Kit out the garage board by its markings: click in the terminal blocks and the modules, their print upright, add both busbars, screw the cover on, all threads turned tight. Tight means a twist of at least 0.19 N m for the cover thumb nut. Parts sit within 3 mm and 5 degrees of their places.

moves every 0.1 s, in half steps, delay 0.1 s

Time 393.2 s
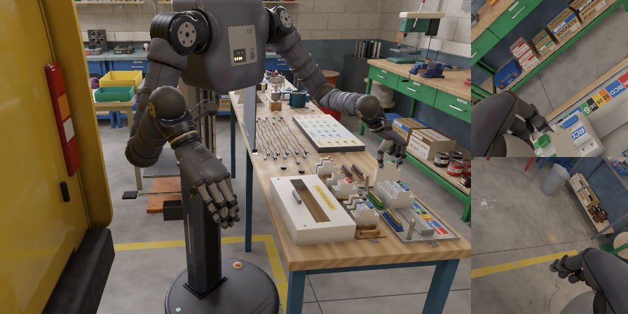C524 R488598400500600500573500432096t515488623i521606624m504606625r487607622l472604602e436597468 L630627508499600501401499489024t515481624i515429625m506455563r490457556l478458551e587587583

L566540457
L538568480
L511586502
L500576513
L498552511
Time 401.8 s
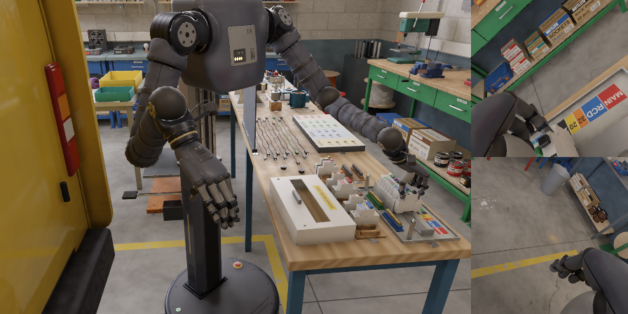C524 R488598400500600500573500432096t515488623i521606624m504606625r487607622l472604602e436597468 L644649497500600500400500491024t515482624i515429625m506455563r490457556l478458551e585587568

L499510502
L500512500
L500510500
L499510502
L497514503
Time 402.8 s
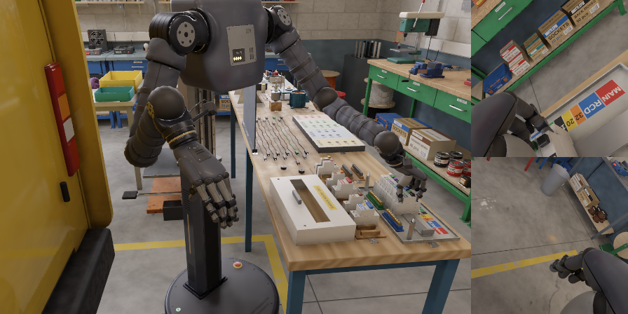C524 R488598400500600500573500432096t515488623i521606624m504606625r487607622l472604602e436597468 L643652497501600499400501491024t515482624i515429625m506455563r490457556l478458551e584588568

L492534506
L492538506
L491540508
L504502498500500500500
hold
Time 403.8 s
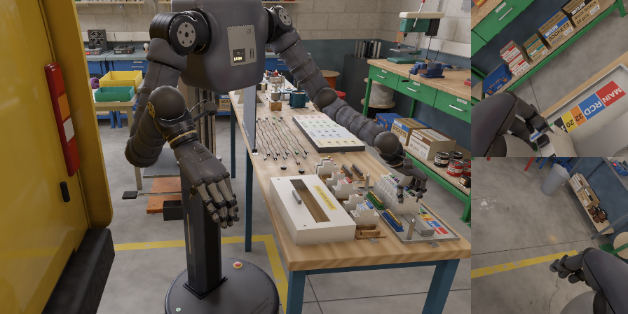C524 R488598400500600500573500432096t515488623i521606624m504606625r487607622l472604602e436597468 L644652497501600498400501491025t515482624i515430625m506455563r490457556l478458551e584588568

L500500500t501497500i501502500
L500496500t500501500i500499500
L501494498t500503500i500498500
L499484502t500504500i500497500
L494462508t500505500i500494500m500500501r500501501l500500501
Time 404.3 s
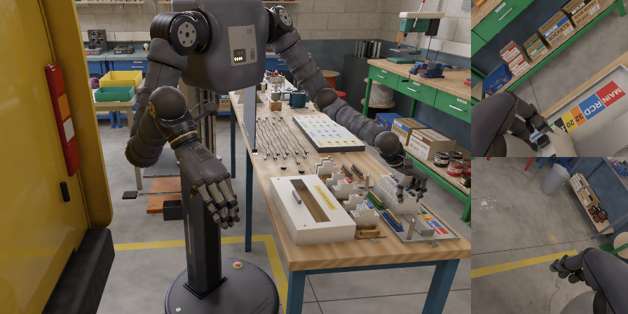C524 R489598400500600500573500432096t515488623i521606624m504606625r487607622l472604602e436597468 L644652497501600498400501491028t515485624i515427625m506455563r490457556l478458551e584588568

L484454525t500512500i500485500m500501506r500502504l501502503
L464464554502500501500t500512500i500483500m500502507l501503504
L448480579m500501507r500501506l500501503e492510593
L442490590m500500506l501502503
L439496593r500500502l500500504
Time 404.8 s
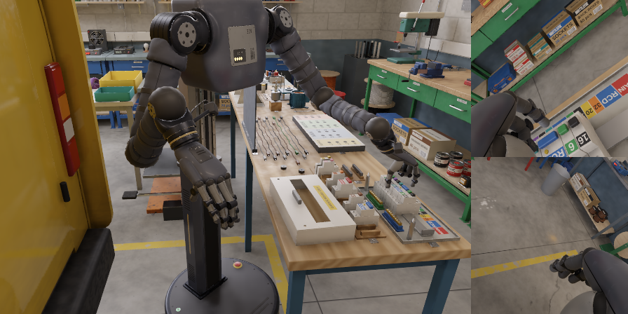C524 R488598400500600500573500432096t515488623i521606624m504606625r487607622l472604602e436597468 L637643508501600499400501491049t514498624i515409625m506457569r490459560l478461555e584590583

L438500591r500500502
L439500590502498501500m500500501r500500502l500499503
L439498590e480480594
L440498591m500500501r500500502e483470594
L440500591
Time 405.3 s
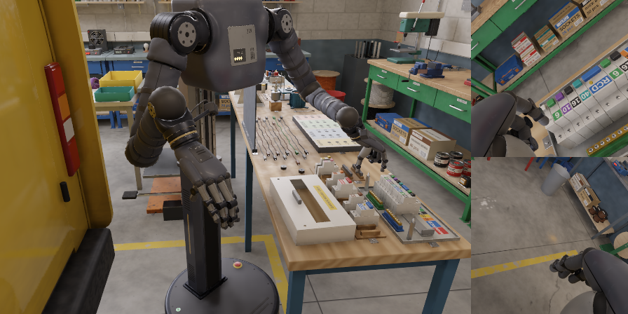C524 R488598400500600500573500432096t515488623i521606624m504606625r487607622l472604602e436597468 L620641533501600499400501490052t514499624i515408625m506457574r490459564l478461559e577588610

L440498591502500501500r500501501
L439498590
L439498590e485440579
L442498590502498501500e490430573
L445498582e493432560
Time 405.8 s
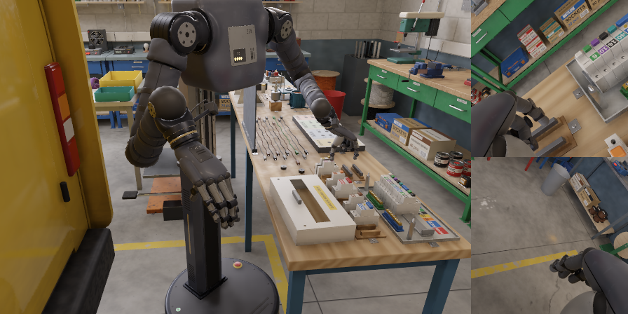C524 R488598400500600500573500432096t515488623i521606624m504606625r487607622l472604602e436597468 L603641558501600499400501490052t514499624i515408625m506457574r490460566l478461560e571576635

L457498563502500501500
L472500542
L487500521
hold
hold
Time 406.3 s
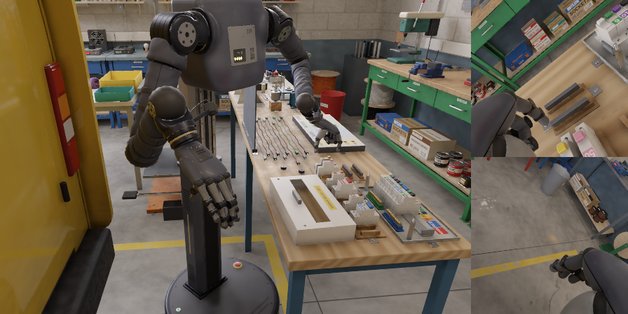C524 R488598400500600500573500432096t515488623i521606624m504606625r487607622l472604602e436597468 L592640573500600500401500490052t514499624i515408625m506457574r490460566l478461560e570562646

hold
L500518500t500494500i500507500
L500536500t500488500i500513500
L500544500500498500500t500488500i500513500
L502544501t500489500i500512500
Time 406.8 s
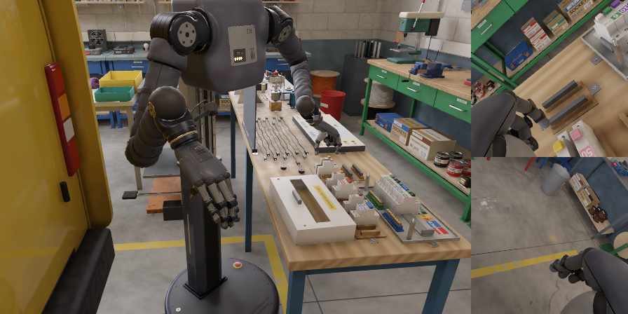C524 R488598400500600500573500432096t515488623i521606624m504606625r487607622l472604602e436597468 L593644573500600500401500490043t515494624i515415625m506457574r490460566l478461560e569565645

L500534500t500490500i500505500
L499520502t500491500i500505500
L500508500t500501500
Lt501497499i501508499m500500498r500500499l500500499
Lt502491498i502514497m500500497r500500497l501500497
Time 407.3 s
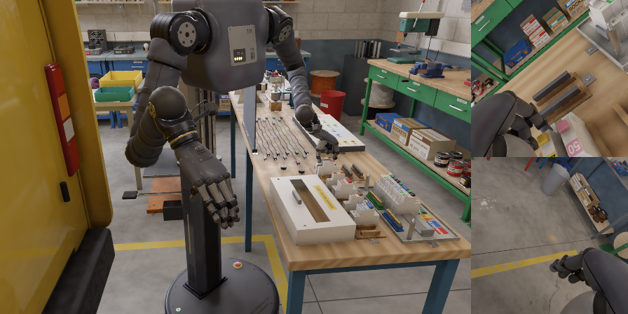C524 R488598400500600500573500432096t515488623i521606624m504606625r487607622l472604602e436597468 L593652573500600500401500489025t514481625i515425625m506457574r490460566l478461560e565569643

Lt501485497i502516496m500500497
L500496500m500500497r500500497
L500476500t501483497i502516497m500500497r500500497l501500498
L500452500m500500497l501500498e522472508
L500422500m500500497r500500497l500500498e534454513
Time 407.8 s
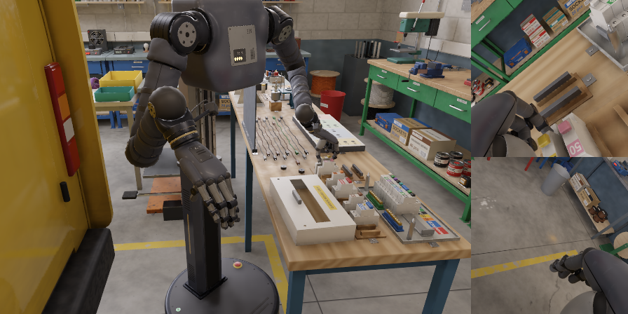C524 R489598400500600500573500432096t515488623i521606624m504606625r487607622l472604602e436597468 L593650573500600500401500489024t515482624i515429625m507457570r490460562l479461557e566568644

L501400498m500500497r500500497l500500498e541442514
L508398488
L515410473m500500497r500499498l500499498
L534446445
L549484418
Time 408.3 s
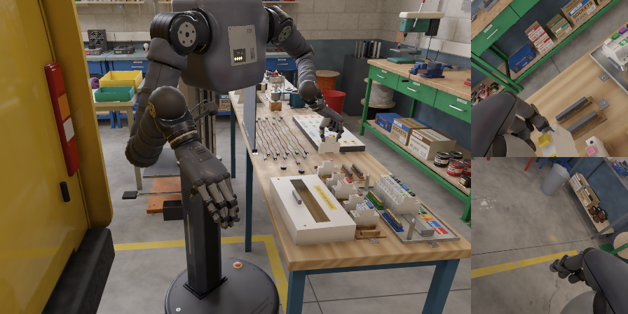C524 R488598400500600500573500432096t515488623i521606624m504606625r487607622l472604602e436597468 L594625570500600500401500489024t515482624i516429625m507457566r490460558l479460553e576557645

L555504405i501516496m500499498r499499499l500499498e509598418
L556508403e517582409
L556508403e518568405
L555508405m500499500r500499499e519554403
L555506408e522542403
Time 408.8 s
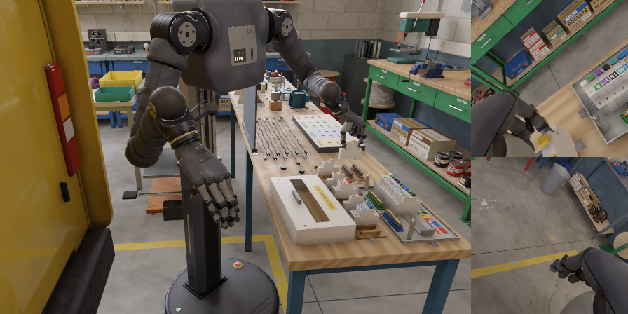C524 R489598400500600500573500432096t515488623i521606624m504606625r487607622l472604602e436597468 L609625546500600501401500489024t515482624i515429625m507456563r490459557l478459551e579580624

L555506408e522532403
L555508405e521522402
L556508406
L555506408
L555506408
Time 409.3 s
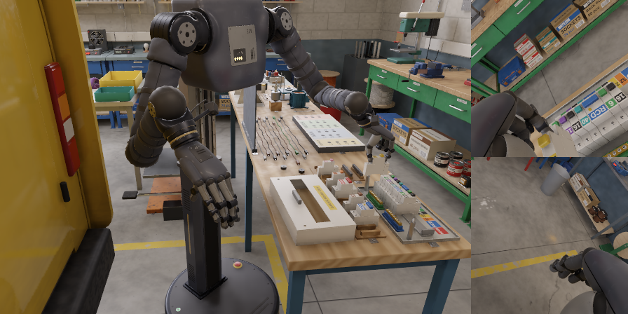C524 R489598400500600500573500432096t515488623i521606624m504606625r487607622l472604602e436597468 L625627520500600501401500489025t515482624i515429625m507455563r490458556l478459551e585588596

L555508408
L555510408
L554514409e514474401
L550524419
L535556459
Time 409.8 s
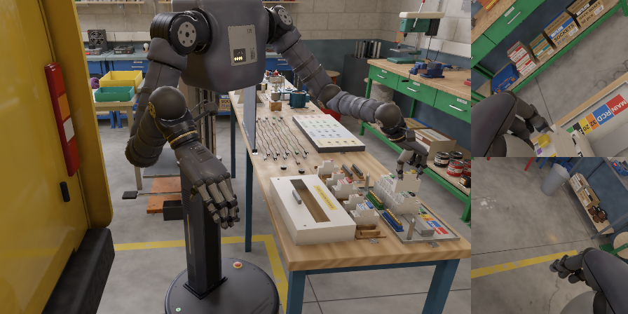C524 R488598400500600500573500432096t515488623i521606624m504606625r487607622l472604602e436597468 L640630494499600501401500489025t515482624i515429625m507455563r490458556l478459551e589584568

L514584502
L503580524
L499556523
L498530514
hold
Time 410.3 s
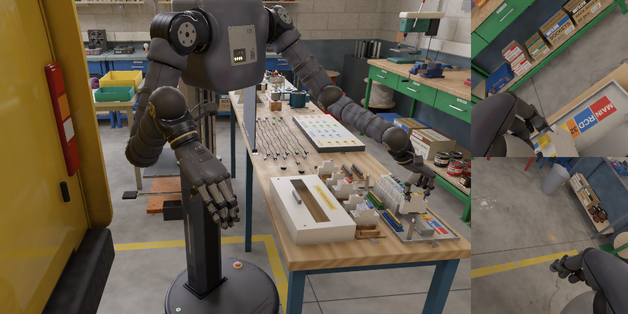C524 R489598400500600500573500432096t515488623i521606624m504606625r487607622l472604602e436597468 L645647491500600501401500489025t515482624i515429625m507455563r490458556l478459551e586585561

hold
L500500500
hold
L499502504
L498504509
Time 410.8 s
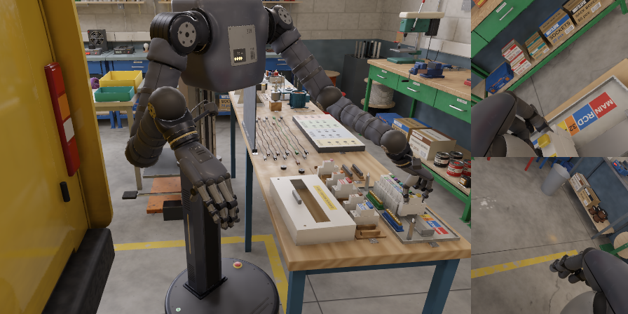C524 R488598400500600500573500432096t515488623i521606624m504606625r487607622l472604602e436597468 L645648491500600500401500489025t515482624i515429625m507455563r490458556l478459551e586585561

L498506509
L499508504
L499510502
L497512500
L497510500
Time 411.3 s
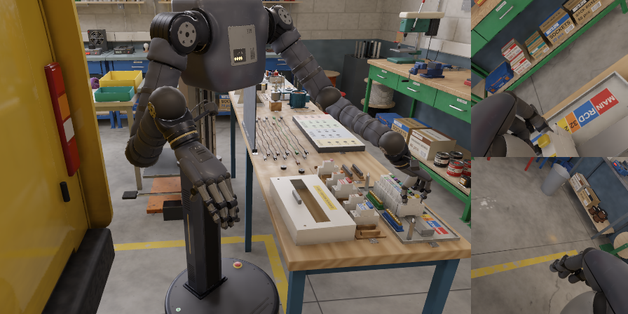C524 R489598400500600500573500432096t515488623i521606624m504606625r487607622l472604602e436597468 L644650493500600500401500489025t515482624i515429625m507455563r490458556l478459551e585586562

L499510502
L497512503
L497516503
L497520503
L496524505
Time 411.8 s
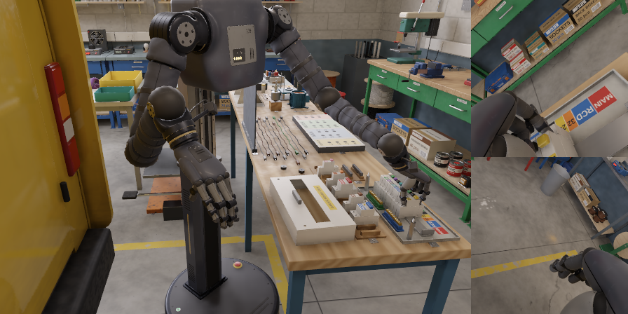C524 R488598400500600500573500432096t515488623i521606624m504606625r487607622l472604602e436597468 L644652493501600500401501489025t515482624i515429625m507455563r490458556l478459551e584586561

L495528506
L495532506
L495536506
L494540508502500504500
L494542508
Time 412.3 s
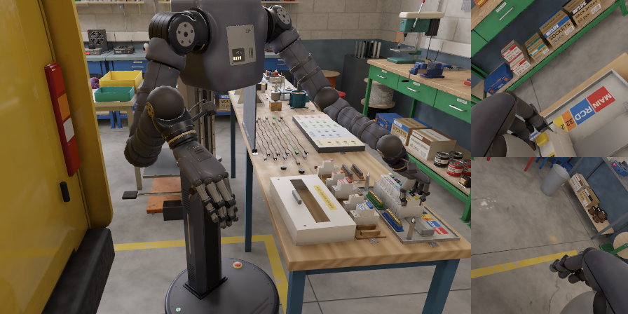C524 R488598400500600500573500432096t515488623i521606624m504606625r487607622l472604602e436597468 L644652492502600499401502489024t515481624i515429625m507455563r490458556l478459551e584586561

L505504497500500500500
hold
hold
hold
hold
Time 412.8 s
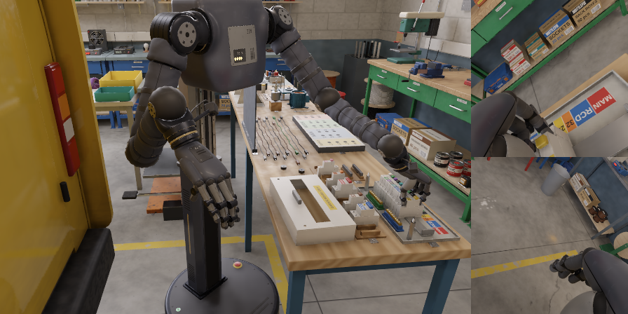C524 R489598400500600500573500432096t515488623i521606624m504606625r487607622l472604602e436597468 L644652492501600499401501489025t514483624i514430625m507455563r490458556l478459551e584587562

hold
L501502498t502488498i502510498r500499500
L501498498t500497500i500502500r500499500
L501494498t500501500i500499500r500501500
L500488500t500502500i500498500r500501500
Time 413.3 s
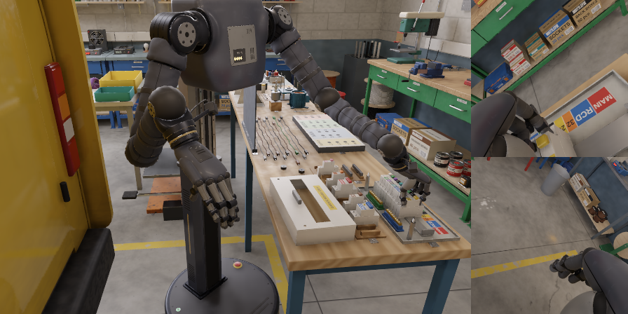C524 R488598400500600500573500432096t515488623i521606624m504606625r487607622l472604602e436597468 L644652493501600499401501489026t514483624i514429625m507455563r490457556l478459551e584587562

L495468503t500503500i500497500
L484452515t500505500i500493500m500500501r500500501l500500501
L459458541t501512500i501484500m500501505r500500503l500501503
L437476565502500501500t501513500i501483500m500500506r500501504
L425488575t501509500m500500506r500501507l501502505e483520591
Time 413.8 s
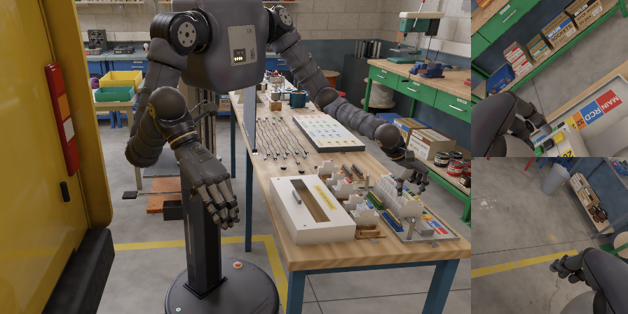C524 R488598400500600500573500432096t515488623i521606624m504606625r487607622l472604602e436597468 L640644496502600499401501489037t514490624i514420625m507455564r490459557l478459552e584588570

L422494578502500501500m500500506l500501504e482514592
L421498577m500501505r500500504l500500502
L421500577r500500502l500500502
L421498577r500500502
L421498577e474496580
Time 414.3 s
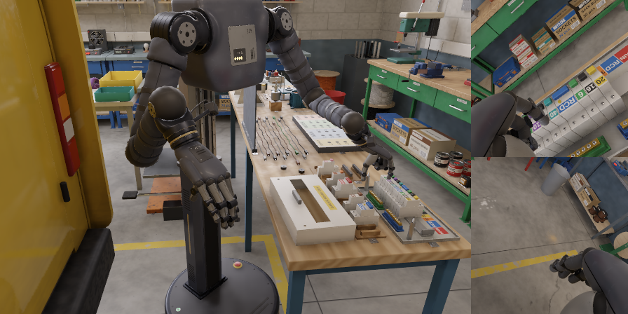C524 R489598400500600500573500432096t515488623i521606624m504606625r487607622l472604602e436597468 L619641517501600499401501489052t515499624i515408625m507456573r490460565l478460557e578593595

L422498576502500501500l501500502e476488577
L426498574m500500501
L441498557
L459500539
L480500520502500501500
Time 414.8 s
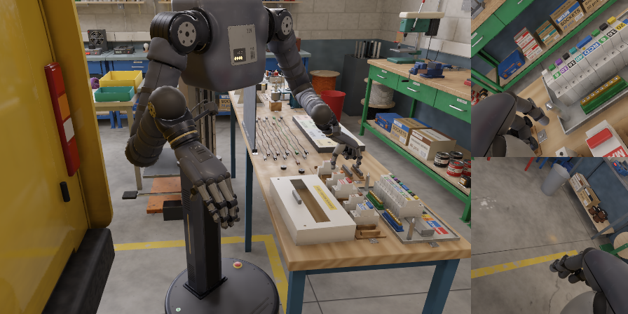C524 R488598400500600500573500432096t515488623i521606624m504606625r487607622l472604602e436596468 L599640536501600500401501489051t515499624i515408625m507456574r490460566l479461560e570590615

hold
hold
hold
L499518502t500495500i500506500
L499536502500502503500t500487500i500513500
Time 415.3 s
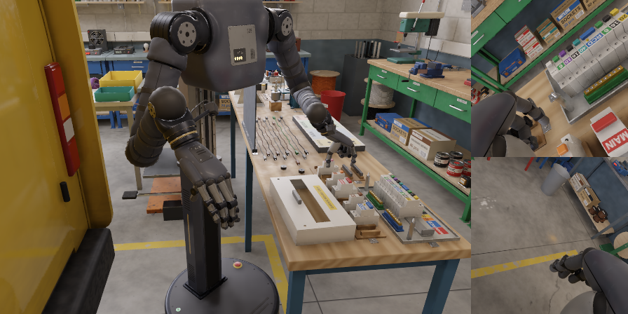C524 R489598400500600500573500432096t515488623i521606624m504606625r487607622l472604602e436596468 L596640539500600500401500489052t515499624i515408625m507456575r490460566l479461560e569589617

L499546502i500513500
L499544502t500488500i500513500
L499532502t500490500i500505500e497504497
L500520500t500492500i500505500e501500498
Lt500502500i500502500e501500498
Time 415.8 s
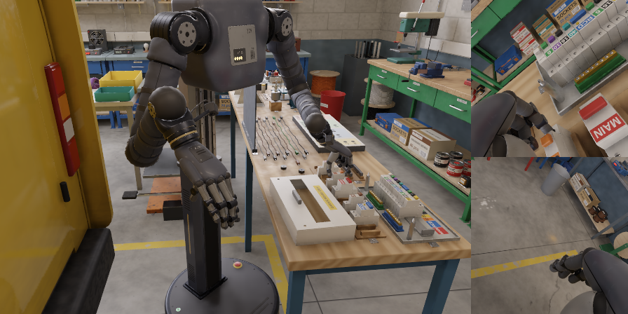C524 R488598400500600500573500432096t515488623i521606624m504606625r487607622l472604602e436597468 L596651539499600501400499490027t515483624i515425625m507456575r490460566l479461560e567591617

Lt501497499i501508499m500500498r500500499l500500499
Lt501490498i501514497m500500497r500500497l500500497
Lt501485497i502516496m500500497
L500498500i502514497m500500497r500500497l501500497
L500480500t501483497i502516497m500500497r500500497l501499498
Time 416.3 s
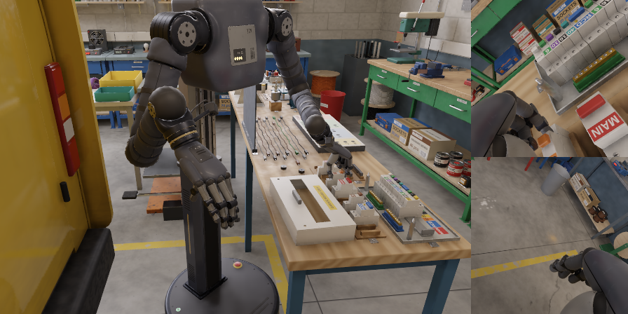C524 R489598400500600500573500432096t515488623i521606624m504606625r487607622l472604602e436597468 L596652539499600500400499490024t515482624i515428625m507456572r490460564l479461557e567591617

L500456500m500500497r500500497l501499498
L503430497m500500497r500500497l500500498
L509414489e525492492
L527420468m500500497r500500497l500500498e533498468
L547438448e535506443
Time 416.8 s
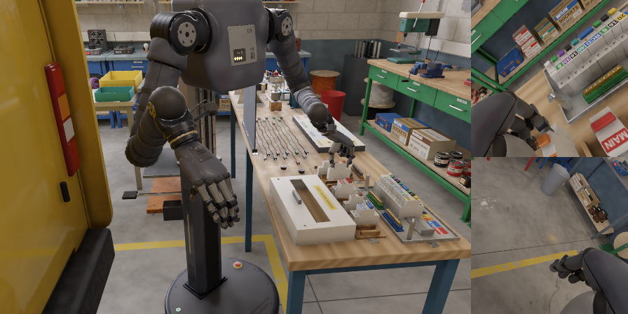C524 R488598400500600500573500432096t515488623i521606624m504606625r487607622l472604602e436597468 L597638538499600500400499490024t515481624i515428625m507456567r490460560l479460554e570589617

L557464433m500500497r500499498l500499498e533510428
L564482426e529510423
L566490422e529506420
L565490424m500499498r499499499l500499499e528500421
L566490425e528494421
